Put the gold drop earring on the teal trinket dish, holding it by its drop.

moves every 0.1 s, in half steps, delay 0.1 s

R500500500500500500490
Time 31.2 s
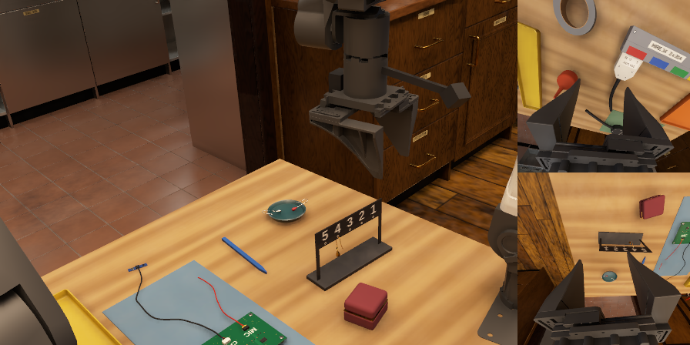C528 R539598430499600500440499420075 L422608332500600501441501419075

R492508502509504504500
R478518507523510509473
R466532503537516516500
R455544495547518523460
R447552488554520530460
R443554485554522537469
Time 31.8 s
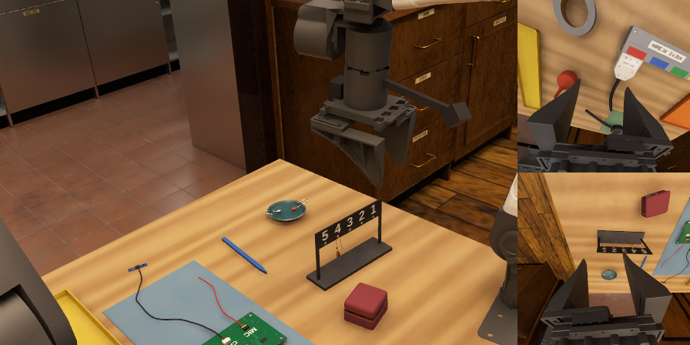C528 R538602427496599510439506421050 L422608332500600501441501419075

R438554484553524546500
R435552489549524553500
R432550489544522559500
R429548490538520565500
R428544492531520568500
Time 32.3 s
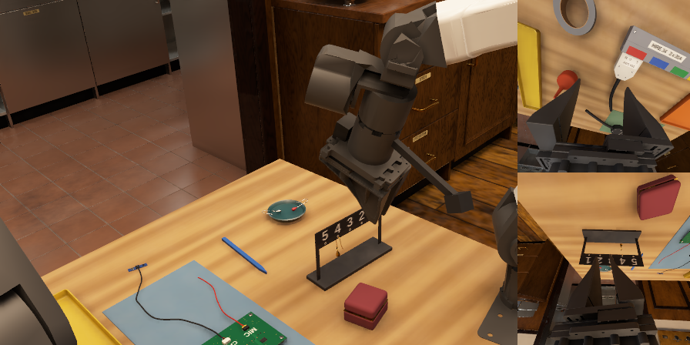C528 R532614420479591536434514426019 L422608332500600501441501419075

R427540493526518569500
R440536495517514556500
R465534495512508540500
R480524498506504523500
R488512499
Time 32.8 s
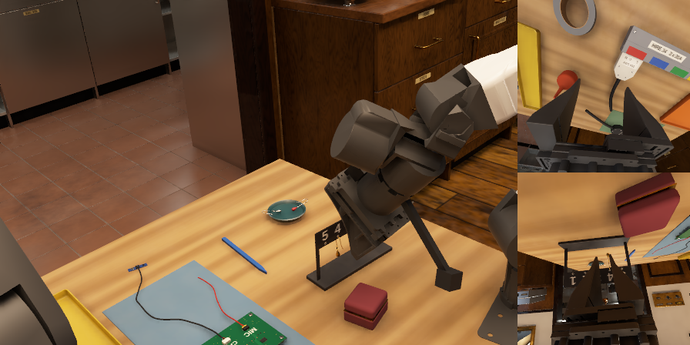C528 R525625417457576549428504431019 L422608332500600501441501419075

hold
hold
R491496503503502507500
R482496512510500510500
R468494522517498514500
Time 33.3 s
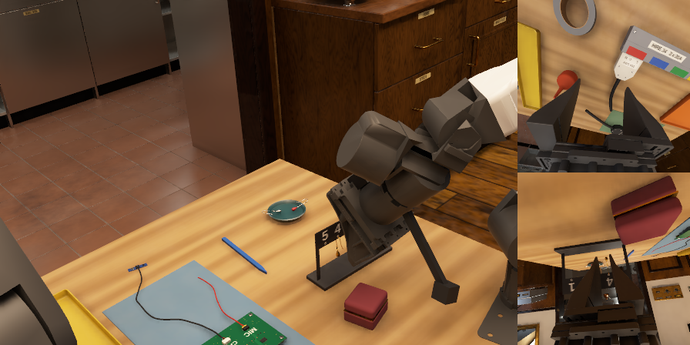C528 R524626417453573550428502431019 L422608332500600501441501419075

R460494530522498520500
R453494536525500527500
R452492535524498529500
R456492533522500528500
R467496526518500520500
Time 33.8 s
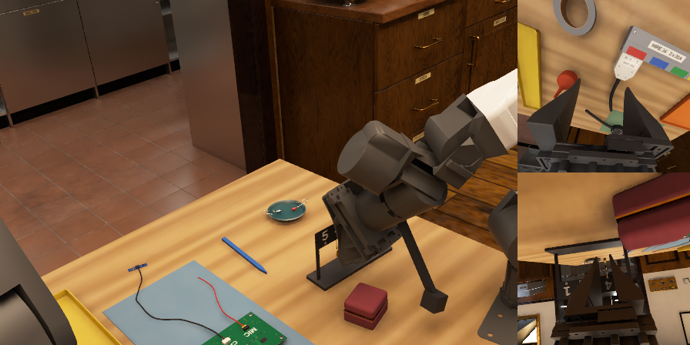C528 R521628420449565556428503431019 L422608332500600501441501419075

R481502516512500511500
R490502510
R495500507505500503500
hold
hold
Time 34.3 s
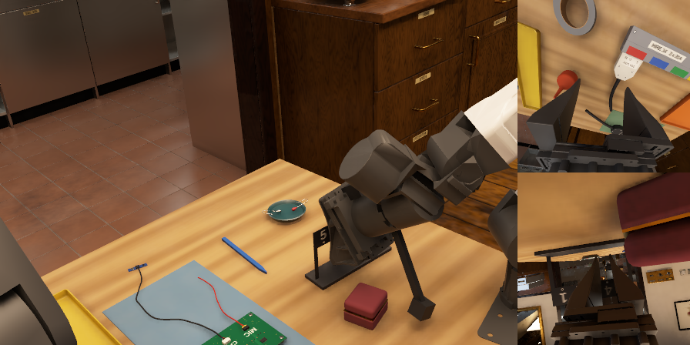C528 R519630423445558560428503431019 L422608332500600501441501419075

hold
hold
hold
R497496505503500502497
hold
R497496505503500502497
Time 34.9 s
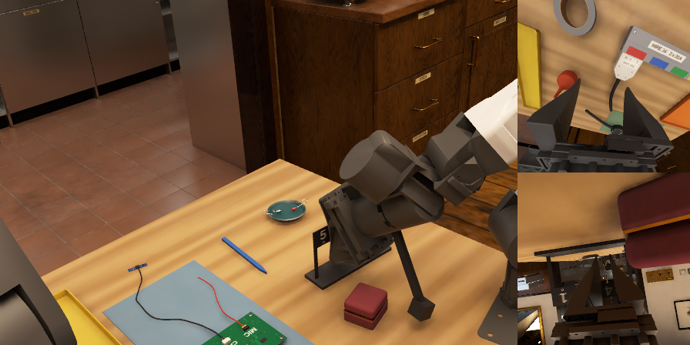C528 R518630423445558560428503430016 L422608332500600501441501419075

hold
R498496503502500501497
hold
R498496503502500501497
hold
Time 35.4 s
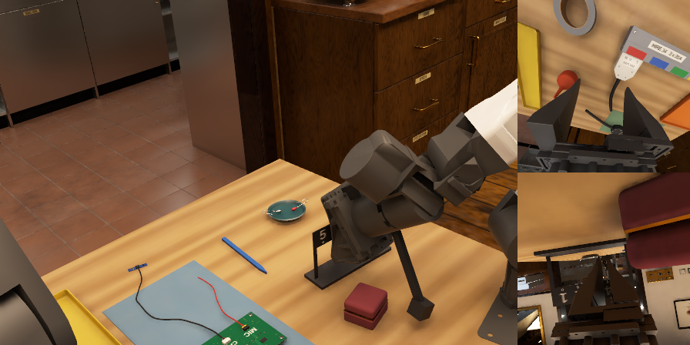C528 R518630423444558560428503430010 L422608332500600501441501419075

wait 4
R506508492494500498500
R514516483489500495500
R521514483491504496500
R528510488496506495500
R532508486498504492500
R536508483498502489500
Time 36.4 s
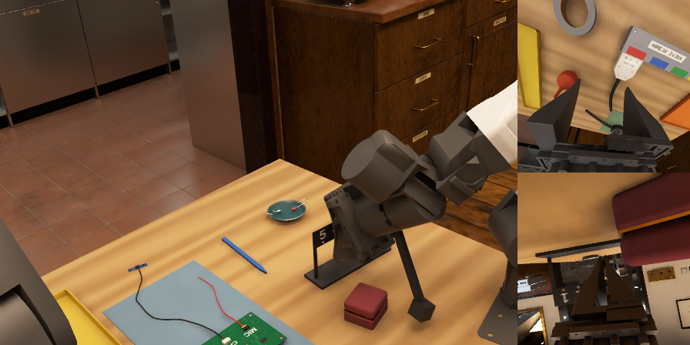C528 R519630421444558559428500431005 L422608332500600501441501419075

R532510481493496483500
R528510480485492475500
R519510486480490472500
R511508488478490472500
R506506495483492476500
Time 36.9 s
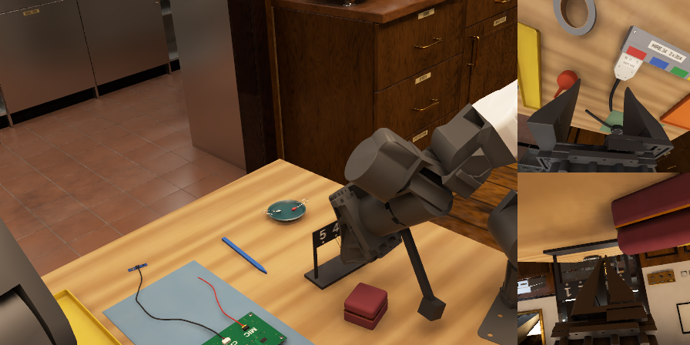C528 R521628420446562557428502430005 L422608332500600501441501419075

R503502499488496482500
R501494506496500492500
R499486509503504502500
R496478509510508514500
R494474505517510524500
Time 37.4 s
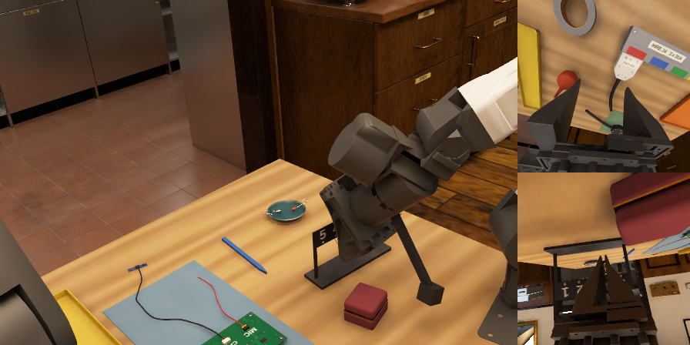C528 R521628420451570552429502430005 L422608332500600501441501419075

R498474506522510528500
R499476504524510529500
R499482502520506524500
R498490499515502517500
R497494501
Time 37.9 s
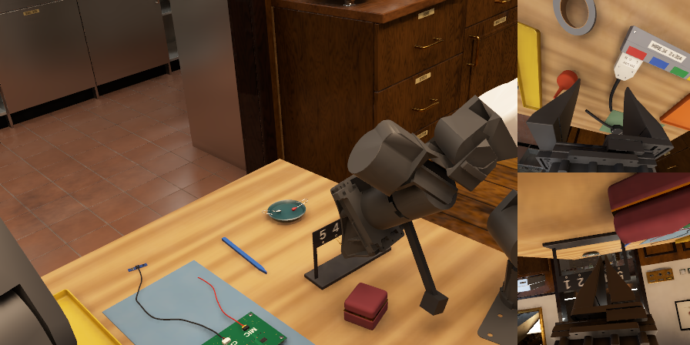C528 R521625419444559559428501430005 L422608332500600501441501419075

R496496502504502508500
hold
R496496502
hold
R496496502501502503497
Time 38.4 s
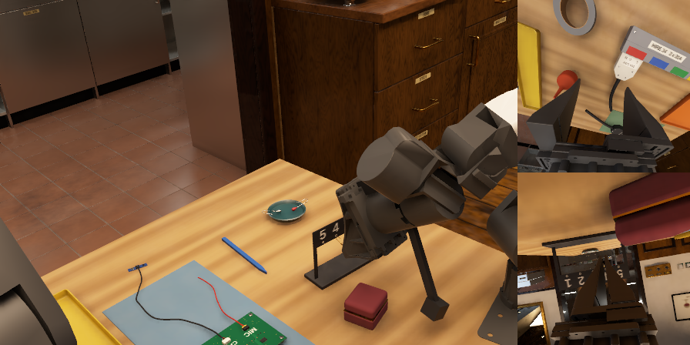C528 R521625419442555560428501430005 L422608332500600501441501419075

R495500504498504499500
R493502507499504494500
R489502509498506492504
R486502513498508492500
R485504514500508490500
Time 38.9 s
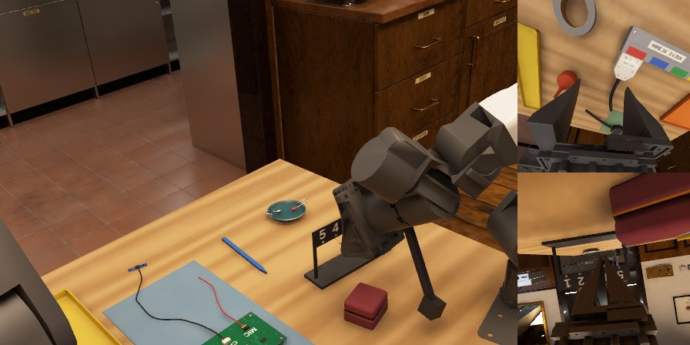C528 R521625420445556562427503432004 L422608332500600501441501419075

R484504513500508490500
hold
hold
R494500501
hold
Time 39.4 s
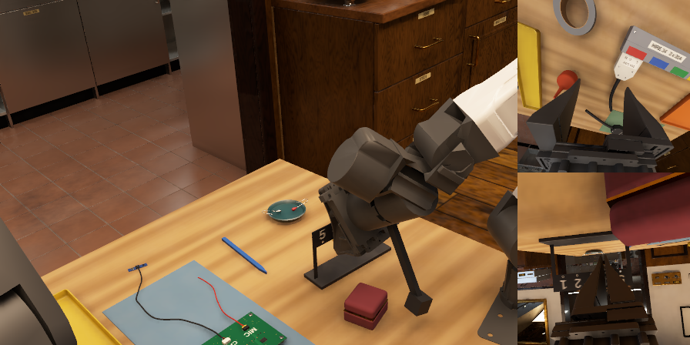C528 R519626423451559565424509435004 L422608332500600501441501419075

hold
R484504489492486509500
R479510481485476514500
R500524476478480504500
R525534471472490491500
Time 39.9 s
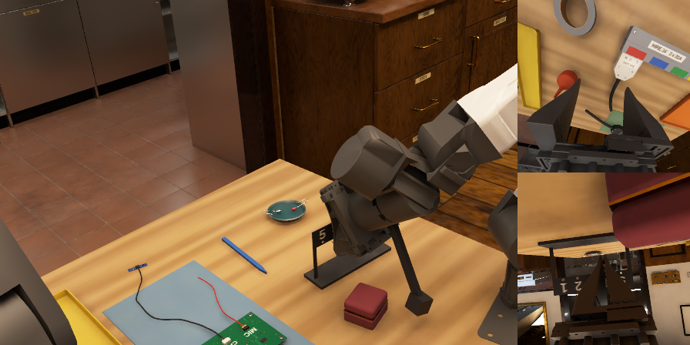C528 R519627422448559562426505433004 L422608332500600501441501419075

R545532463470498477500
R564528457467504467500
R574510449462508459500
R578492450461512454500
R570466458463514455500
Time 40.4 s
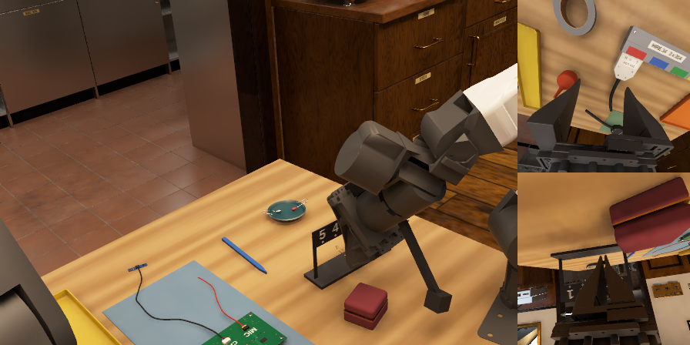C528 R523629417453573550427501431004 L422608332500600501441501419075

R559444470468516458500
R541426487474528467500
R524420500480540476500
R508430513483550483500
R494444523484554491500
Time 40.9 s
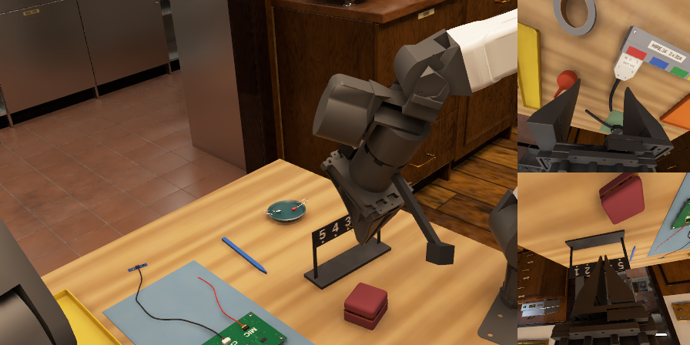C528 R526615414471586542419501441004 L422608332500600501441501419075

R481462538485554494500
R465474554484550499500
R447490577484548501500
R431502600485546504500
R422516616487546508500
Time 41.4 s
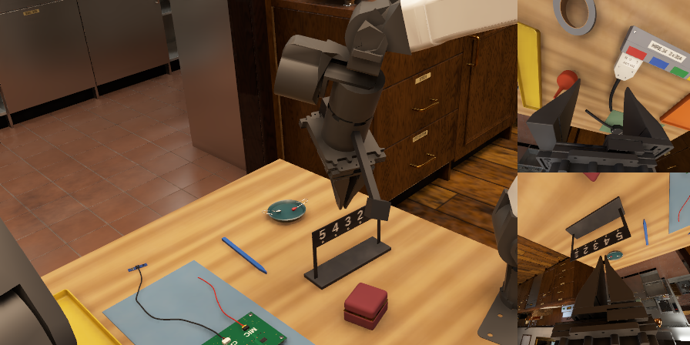C528 R520608425487590542404500470004 L422608332500600501441501419075

R418528626490546510500
R419542629496540512500
R421556625500532510500
R429568614
R439572596
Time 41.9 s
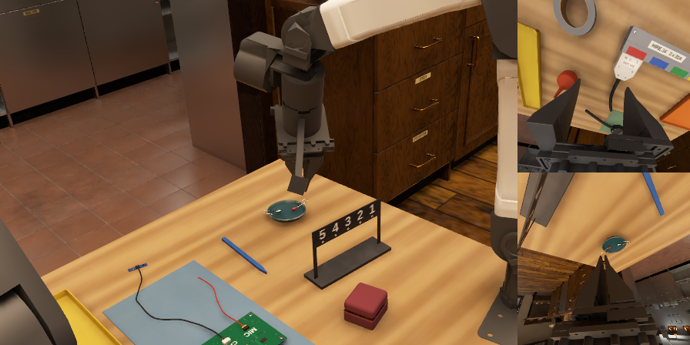C528 R508616448497591540400499496004 L422608332500600501441501419075

R457566570502504504500
R474552545499500502500
R482532526500500500500
hold
R491506506
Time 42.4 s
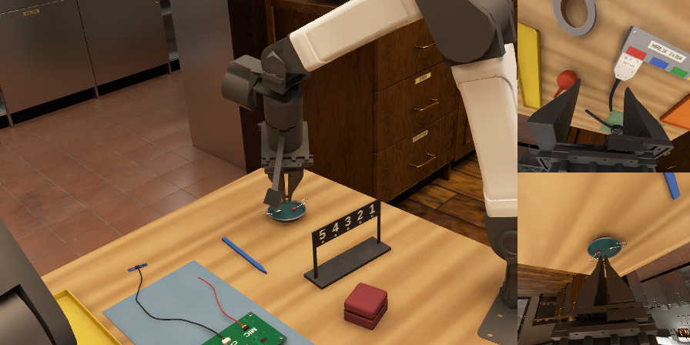C528 R502627459499592540400499501004 L422608332500600501441501419075

hold
R495502504
R497512508504500501500
R500522510507500500500
R502530508507500497500
R503530507
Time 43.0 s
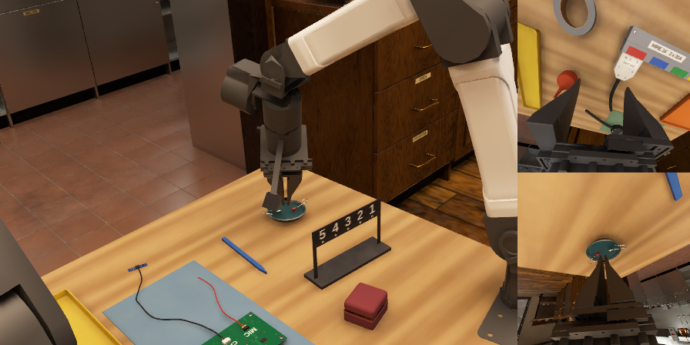C528 R502629459500591541400499501004 L422608332500600501441501419075

R500526507
R500524507
R499518504503500499500
R499514504
R499508504501500498500
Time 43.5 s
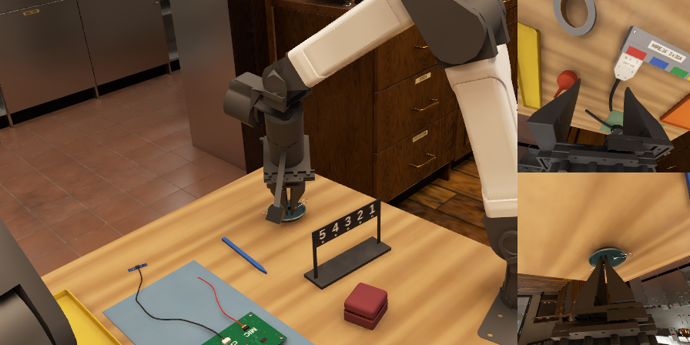C528 R503633460501591542400500502004 L422608332500600501441501419075

R501506503
hold
hold
R501500503503500499510
R501500503503500499508
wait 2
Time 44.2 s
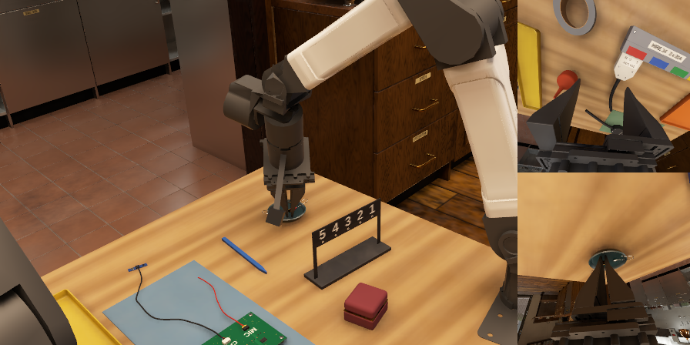C528 R503634460501591542400501502004 L422608332500600501441501419075

hold
hold
R503500502501500498500
R511490495498500496500
R518474491496500492514
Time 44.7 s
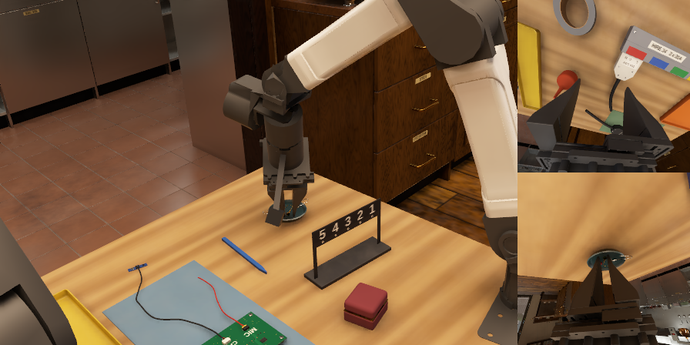C528 R503634460501591542400500502012 L422608332500600501441501419075

R520452485494502491500
R521430480494504491531
R524414475494504491500
R527406472494504491526
R516410480496504495500
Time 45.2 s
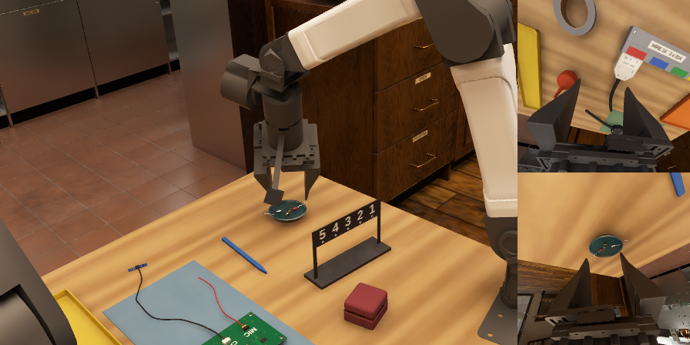C528 R503624459502591541400501502064 L422608332500600501441501419075

R504422488500502500500
R500448493502502501500
hold
hold
hold
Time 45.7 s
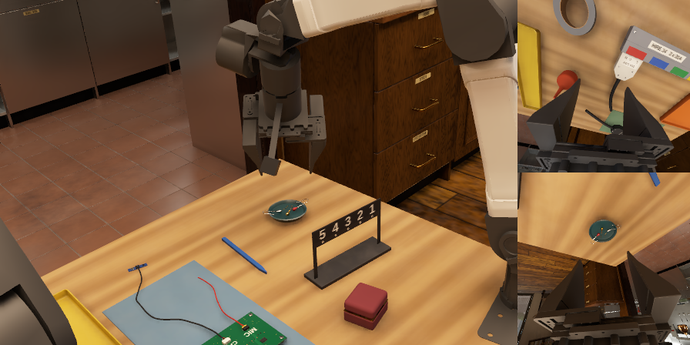C528 R503612457501591541400500502075 L422608332500600501441501419075

hold
hold
hold
hold
hold
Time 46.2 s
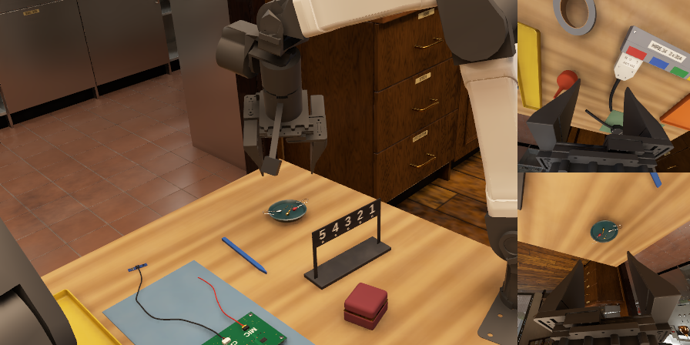C528 R503612457501591541400500502075 L422608332500600501441501419075

hold
hold
hold
hold
hold
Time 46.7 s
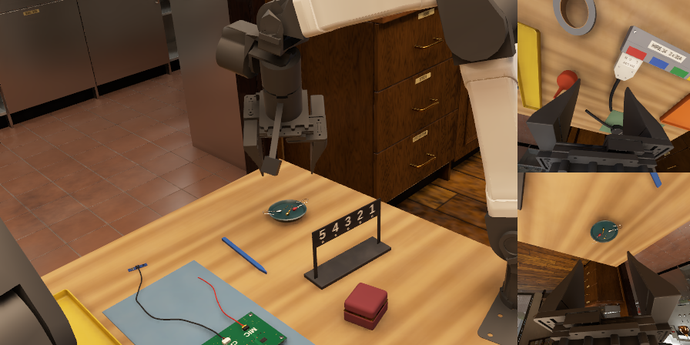C528 R503612457501591541400500502075 L422608332500600501441501419075

done
